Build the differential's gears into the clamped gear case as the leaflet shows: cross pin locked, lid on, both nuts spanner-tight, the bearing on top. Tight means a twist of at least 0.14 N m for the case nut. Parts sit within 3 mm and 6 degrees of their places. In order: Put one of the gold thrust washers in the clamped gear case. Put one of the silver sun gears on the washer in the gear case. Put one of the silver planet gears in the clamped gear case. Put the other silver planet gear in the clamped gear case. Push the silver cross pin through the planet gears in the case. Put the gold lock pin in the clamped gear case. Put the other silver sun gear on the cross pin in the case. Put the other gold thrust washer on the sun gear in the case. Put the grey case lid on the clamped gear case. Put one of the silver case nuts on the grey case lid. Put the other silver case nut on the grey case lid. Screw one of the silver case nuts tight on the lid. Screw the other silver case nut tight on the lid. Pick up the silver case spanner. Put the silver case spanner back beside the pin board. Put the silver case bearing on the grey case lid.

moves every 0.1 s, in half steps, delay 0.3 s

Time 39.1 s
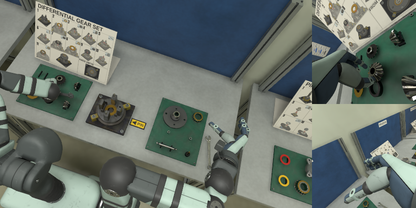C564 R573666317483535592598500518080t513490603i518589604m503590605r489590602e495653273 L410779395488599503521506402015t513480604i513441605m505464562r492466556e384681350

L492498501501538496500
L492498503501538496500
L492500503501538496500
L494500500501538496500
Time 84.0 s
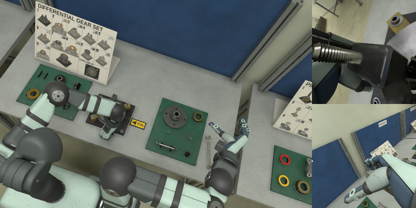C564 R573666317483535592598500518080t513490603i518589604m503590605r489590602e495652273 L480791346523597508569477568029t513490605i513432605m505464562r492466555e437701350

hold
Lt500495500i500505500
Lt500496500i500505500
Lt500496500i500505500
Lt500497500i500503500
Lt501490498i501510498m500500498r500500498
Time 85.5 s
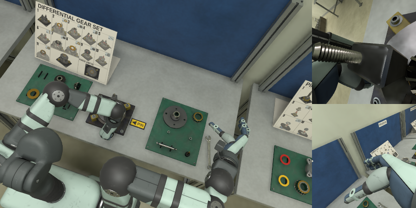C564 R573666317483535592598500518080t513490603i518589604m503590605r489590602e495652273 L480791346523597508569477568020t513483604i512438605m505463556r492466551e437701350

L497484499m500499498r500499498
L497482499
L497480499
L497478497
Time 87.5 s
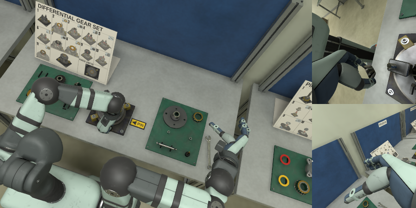C564 R573666317483535592598500518080t513490603i518589604m503590605r489590602e495652273 L477769347523597508570477568020t512483604i512438605m505462553r492464547e431687346

L404486540499520504500
L409488543500528506500
L419492542500534506500
L427494541498538507500
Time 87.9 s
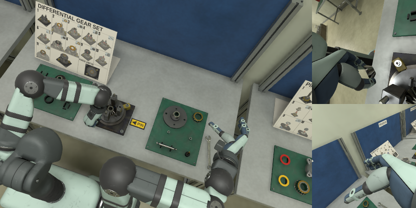C564 R573666317483535592598500518080t513490603i518589604m503590605r489590602e495652273 L459766354522597506576479561020t512483604i512438605m505462553r492464547e419681347

L435494538499538509500
L439496537501538508500
L441498537501538508500
L449498532502538506500
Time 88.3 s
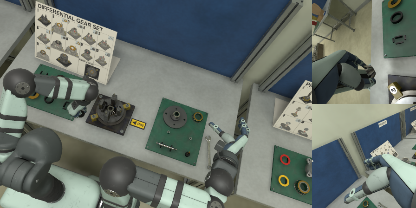C564 R573666317483535592598500518080t513490603i518589604m503590605r489590602e495652273 L442765364517599499592484536020t512483604i512438605m505462553r492464547e417675343

L460500526506538504500
L470502518509538501500
L478504511509538501500
L484504509511538501500
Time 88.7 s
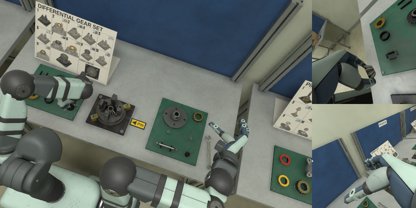C564 R573666317483535592598500518080t513490603i518589604m503590605r489590602e495652273 L432765371513599497599488508020t512483604i512438605m505462553r492464547e416672340

L486504509511536501500
L488504508511536501500
L489504506513538500500
L489504506512536498500e480492496
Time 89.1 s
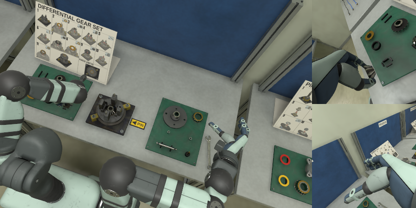C564 R573666317483535592598500518080t513490603i518589604m503590605r489590602e495652273 L429767373512599501597489480020t512483604i512438605m505462553r492464547e414670338

L489504506512536498500
L489504506510536499500
L489504506510538499500
L489506506512538498500
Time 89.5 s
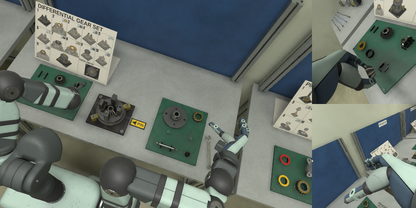C564 R573666317483535592598500518080t513490603i518589604m503590605r489590602e495652273 L427768375513599505590491457020t512483604i512438605m505462553r492464547e411668337

L489508506511538496500
L491506505509536495500
L491506505508536493500
L489508506508536493500
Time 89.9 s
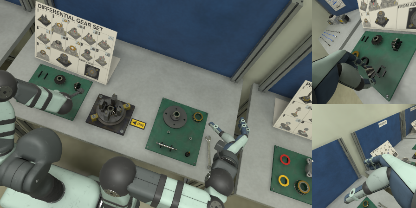C564 R573666317483535592598500518080t513490603i518589604m503590605r489590602e495652273 L425770377517598509571494430020t511483604i512438605m505462553r492464547e406666336

L491508505508536491500
L493508504507536489500
L493508504507536489500
L491508505504538488500
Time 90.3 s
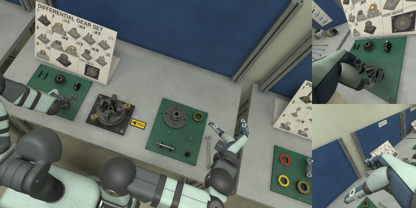C564 R573666317483535592598500518080t513490603i518589604m503590605r489590602e495652273 L424771378525596509550495413020t511483604i512438605m505462553r492464547e396667338

L494508506504538488500e374550508
L494510506504536488500
L493510504502536487500
L496508506502538487500
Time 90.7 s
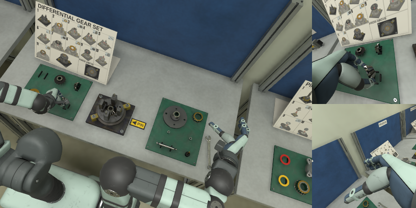C564 R573666317483535592598500518080t513490603i518589604m503590605r489590602e495652273 L423773380534594505528496404020t511483604i512438605m505462553r492464547e374674340

L496508506502538487500
L495510504502538487500
L497510505504536486500
L497508505504534488500
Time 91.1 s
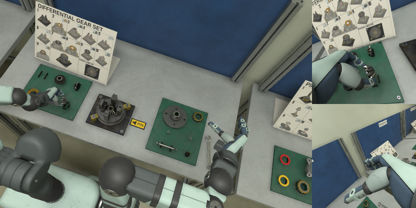C564 R572666317483535592598500518080t513490603i518589604m503590605r489590602e495653273 L422775381543590496501496400020t511483604i512438605m505462553r492464547e350690336

L497506503503528491500
L499504503502522493500
L500502500501516496500
L499500498501508497500
